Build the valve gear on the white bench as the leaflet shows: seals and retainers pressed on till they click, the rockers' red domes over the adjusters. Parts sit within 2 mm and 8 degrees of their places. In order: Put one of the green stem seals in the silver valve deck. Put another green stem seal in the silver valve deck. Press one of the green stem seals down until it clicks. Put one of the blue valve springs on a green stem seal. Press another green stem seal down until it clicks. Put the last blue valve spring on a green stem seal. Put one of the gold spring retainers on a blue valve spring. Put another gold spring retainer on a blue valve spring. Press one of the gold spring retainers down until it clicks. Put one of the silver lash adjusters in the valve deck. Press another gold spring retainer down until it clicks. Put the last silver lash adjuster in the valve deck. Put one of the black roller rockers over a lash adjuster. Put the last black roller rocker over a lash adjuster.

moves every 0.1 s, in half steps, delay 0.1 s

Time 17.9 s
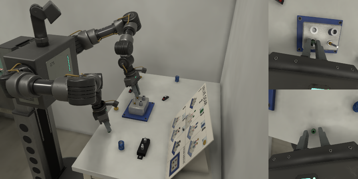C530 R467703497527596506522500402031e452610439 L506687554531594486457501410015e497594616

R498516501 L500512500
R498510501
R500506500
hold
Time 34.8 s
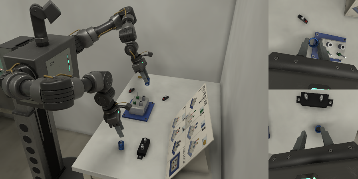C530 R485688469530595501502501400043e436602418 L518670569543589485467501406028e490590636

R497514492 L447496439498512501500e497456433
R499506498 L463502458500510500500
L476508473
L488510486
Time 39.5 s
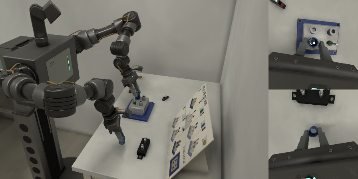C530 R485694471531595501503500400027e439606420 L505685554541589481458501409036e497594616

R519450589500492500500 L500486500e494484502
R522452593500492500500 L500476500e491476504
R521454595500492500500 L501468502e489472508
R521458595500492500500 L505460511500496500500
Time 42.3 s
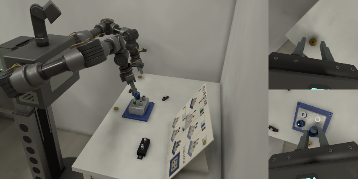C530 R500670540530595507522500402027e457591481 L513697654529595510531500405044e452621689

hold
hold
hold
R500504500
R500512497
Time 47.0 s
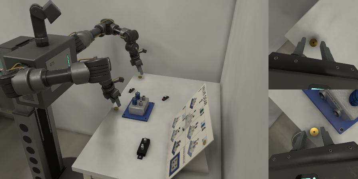C530 R474699549525594523567500426043e462609478 L513698654529595510532500405044e452621689

R497524500
R499524498
R500518500
R500510500
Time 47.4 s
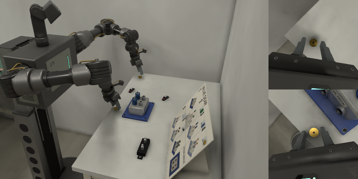C530 R473704549525594523567500426043e462612479 L513698654529595510532500405044e452621689

hold
hold
R500500500500500500460
R500500500500498500460
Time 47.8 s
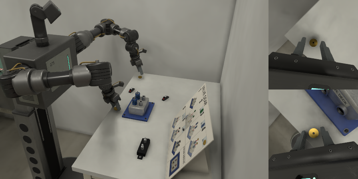C530 R474706549525594523567500426043e462613479 L513698654529595510532500405044e452621689

R499500498500498500461
R499500498
hold
hold
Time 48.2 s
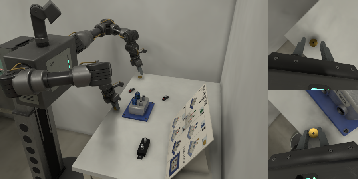C530 R474706549525594523568500427028e463613479 L513698654529595510532500405044e452621689

R500494500
R500488500
R500478500
R500468500
R503458498500502500500
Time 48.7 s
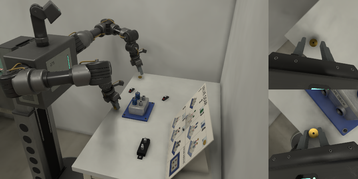C530 R474703549525594523568500427028e462611479 L513698654529595510532500405044e452621689

R507452495
R520448493500504500500
R535448487500508500500
R550444484500516500500
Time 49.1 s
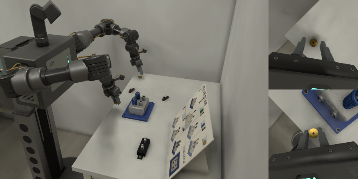C530 R476693549526594523567500426028e461604477 L513698654529595510532500405044e452621689

R558442481500522500500
R553440482500526500500
R547444484500530500500
R544452486500534500500
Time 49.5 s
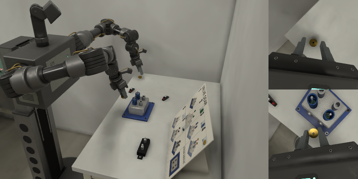C530 R487681545528594519555500416028e458596475 L513698654529595510532500405044e452621689

R543462484500536500500
R541478485499532498500
R540494487499526498500
R534506488500520500500
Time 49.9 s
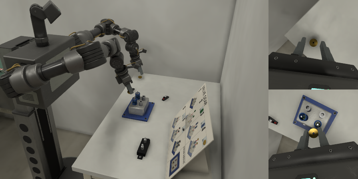C530 R495673542532594512535500406028e457592478 L513698654529595510532500405044e452621689

R523512491502514499500
R511514495
R502510499
R498504501500500500500
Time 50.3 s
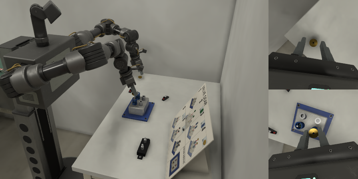C530 R502675540533594508522500402028e458594480 L513698654529595510532500405044e452621689

hold
hold
hold
R500502497
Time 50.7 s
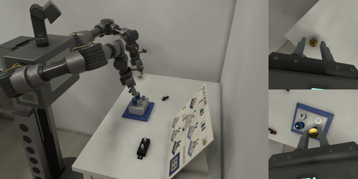C530 R502676540533594508522500402028e458594480 L513698654529595510532500405044e452621689

R500504497
R499506498
R500508500
R500508500
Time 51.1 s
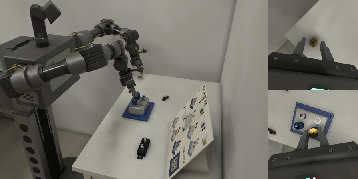C530 R502677540533594508522500402028e458595480 L513698654529595510532500405044e452621689

R500506500
R499504498
R499504498
hold
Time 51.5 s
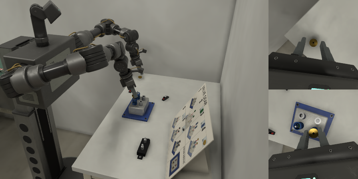C530 R502678540533594508522500402028e459596480 L513698654529595510532500405044e452621689

hold
hold
R500502500 L499504498
R500506500e499496506 L497510495
R500510500e500498503 L498518494
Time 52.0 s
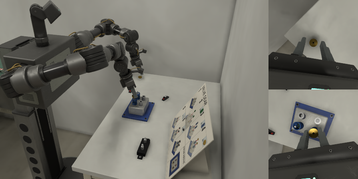C530 R502678540533594508522500402028e459596480 L513698654529595510532500405044e452621689

R499510498e501504502 L498524494500498500500
R499510498e503508500 L498526497
R500506500 L498522497
R500502500 L499516498
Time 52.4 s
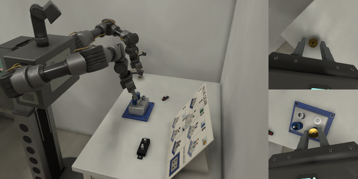C530 R502681540533594508522500402028e459597480 L512704653529595510532500405044e453621688

L500510500
R499500498
hold
hold
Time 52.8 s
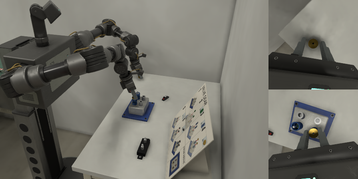C530 R502681540533594508522500402028e459597480 L512706653529595510532500405044e453622688

R500500500500500500510 L499500498500500500460
R500500500500500500506 L499500498500500500460
L500500500500500500460
hold
L500498500500500500472
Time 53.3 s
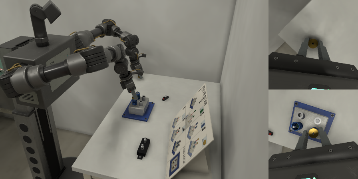C530 R502681540533594508522500402034e459597480 L512706652529595510532500405028e453622688

hold
R499498498
R500494500
R503490500
R503488500
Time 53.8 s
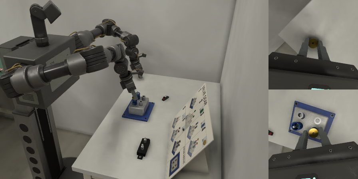C530 R502681540533594508522500402034e459597480 L512706653529595510532500405026e453622688

R503490500
R503492500
hold
hold
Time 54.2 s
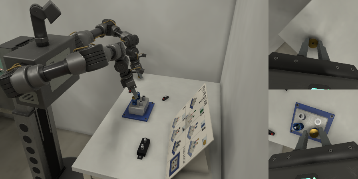C530 R502679540533594508522500402034e458596480 L512706653529595510532500405026e453622688

R499500498500500500479
hold
hold
R500500500
hold
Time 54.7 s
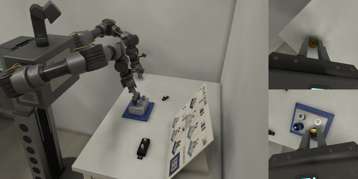C530 R502678540533594508522500402013e458596480 L512706653529595510532500405026e453622688

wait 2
R500502500
R500506500
R499512498
R499514498
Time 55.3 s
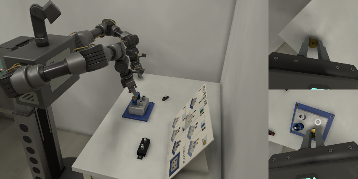C530 R503679540533594508522500402013e459596480 L512706653529595510532500405026e453622688

R499516498
R500522500
R500526500 L502502499
R500526500
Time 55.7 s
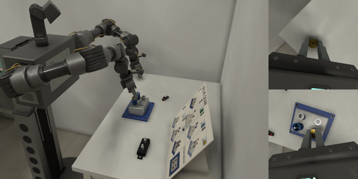C530 R502680540534594508522500402013e459597480 L512706653529595510532500405026e453622688

R500528500
hold
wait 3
L507502500
hold
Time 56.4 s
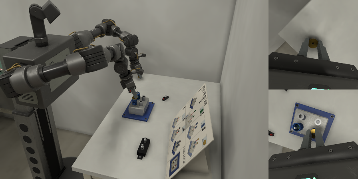C530 R502680540535593508522500402013e459597480 L512706652529595510532500405026e454622688

hold
hold
R500522500500500503503 L504496499
R500514500 L503490498
R499502498 L502480489500504500500
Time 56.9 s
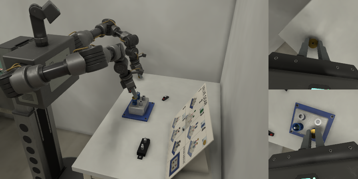C530 R502680540535593508522500402013e459597480 L512705652530595510532500405026e454622688

R500486497 L500472476500506500500
R500468490 L496464453501510502500
R502460479500502500500 L494458433500514500500
R506468457502504499500 L494458416500518500500
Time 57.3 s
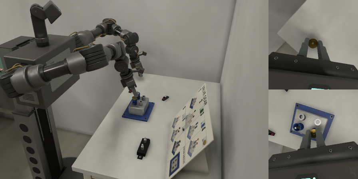C530 R503677539534594508522500402016e458595480 L513700647530595509528500404026e456619686

R509480437500506497510 L494460406500520500500
R516494415500508497500 L495464400501522502500
R517504402501508494500 L494466399500522503500
R516510395501508494500 L496466397498522501500
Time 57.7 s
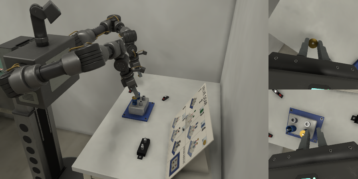C530 R505672527536593506518500402026e456592469 L511691628531595505514501401026e467611678

R515514394501510494500 L499466398500522500500e553442430
R517518392501510494500 L499468398500522500500e550440423
R516522395499508496500 L499470398500522500500e547452420
R516526398499508496500e475516430 L494472399498524501500e539460423
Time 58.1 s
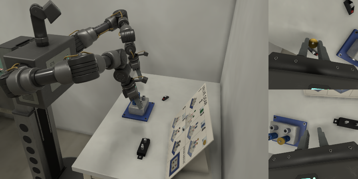C530 R508674507540592505512500401026e453595450 L511685609531595501499501400026e479599662

R515530401501510494500 L493474400498524501500e534462420
R514532406501510494500 L489474398498524501500
R515534414499508496500 L488476396500522500500
R510534431499506496500 L488478396499522498500
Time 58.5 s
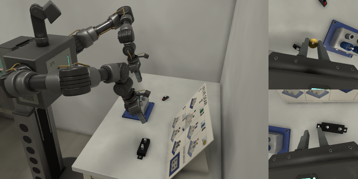C530 R511680485543590503505500400026e447600435 L510679587530595495482501402026e487591644

R508530453 L489482398500524500500
R504522475 L491488411498522501500e513482422
R501512492500502500500 L494494426498516501500
R500506500 L496500446497512500500
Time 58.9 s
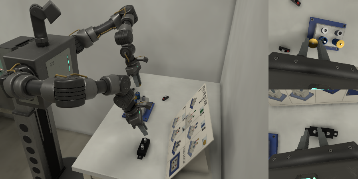C530 R514688471545589501502500400026e444605428 L507674562529595490464501407026e492586626

L497508465499508498500
R498500501 L499510481
R498500501 L500508493500502500500
L500504500
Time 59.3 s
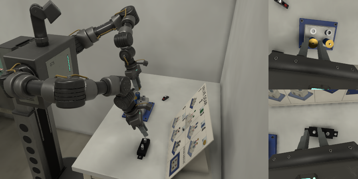C530 R514689471545589501501500400026e444606428 L506675553528595487458500409026e493586618

hold
hold
hold
hold
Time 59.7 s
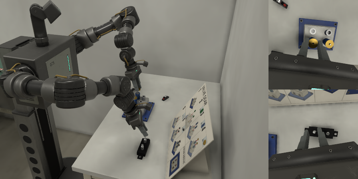C530 R514688471545589501501500400026e444606428 L506676553528595487458500409026e494587618

hold
L497500500
L496498501
hold
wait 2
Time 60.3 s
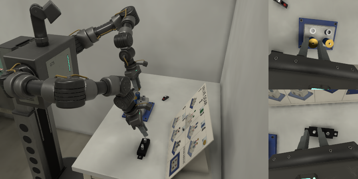C530 R514689471545589501501500400026e444606428 L506676553528595487458500409026e494587618

L500502500
L498504501
L498506501
L500506503
L500508503
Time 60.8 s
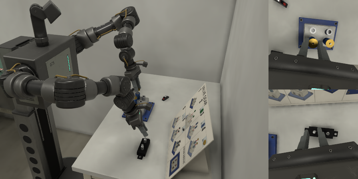C530 R514689471545589501501500400026e444606428 L506677554528595487458500409026e494587618

L500508500
hold
L500502500
hold
L500502500
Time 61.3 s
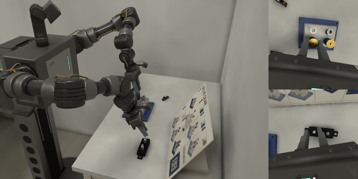C530 R514688471545589501501500400026e444606428 L506678554528595487458500409026e494588618

hold
hold
R498504501 L500504500
R498512501 L500506500
R498520501 L500510500
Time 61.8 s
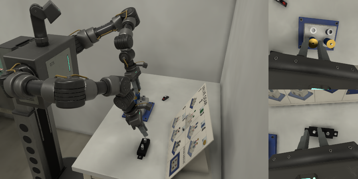C530 R513689471545589501501500400026e444606428 L506678554528595487458500409026e494589618

R498526501 L500512500
R498530501 L500510500
R498530501 L500506500
R499526498
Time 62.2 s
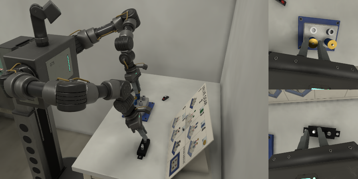C530 R513693472545589501501500400026e445609428 L506681554528595487458500409026e495590617

R499524498
R500518500
R500510500
R500504500
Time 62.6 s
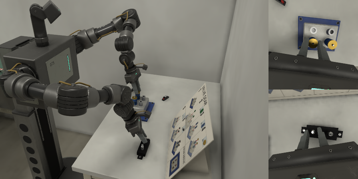C530 R513699472545589501501500400026e446613428 L506681554528595487458500409026e495591617

hold
hold
R500500500500500500474 L500500500500500500510
L500500500500500500508
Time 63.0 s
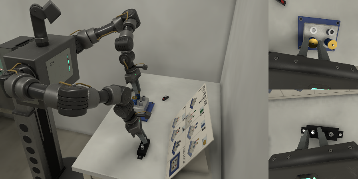C530 R513700472545589501501500400026e446613428 L506681554528595487458500409026e495591617

hold
hold
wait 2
L500498500
L502492499
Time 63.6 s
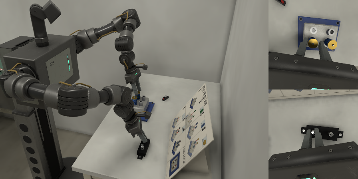C530 R513700471545589501501500400011e446614428 L506681554528595487458500409034e495591617

L503488498
L503488498
L503490498
hold
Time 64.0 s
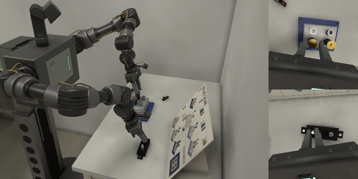C530 R513700472545589501501500400011e446614428 L506679553528595487458500409034e495589617

hold
L500500500500500500478
hold
hold
